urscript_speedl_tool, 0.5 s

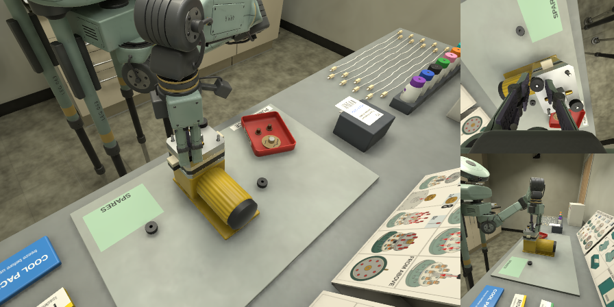R -75 394 371, 0 100 0, -33 0 94, 30. Base. Camera 574, 1 74 67, 100 -2 0

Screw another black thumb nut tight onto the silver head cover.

speedl(in_tool([0.001, 0.000, 0.000, 0.00, 0.00, -0.70]), a=5)
rq_move(192)
set_base([0.000, 0.000, 0.000])
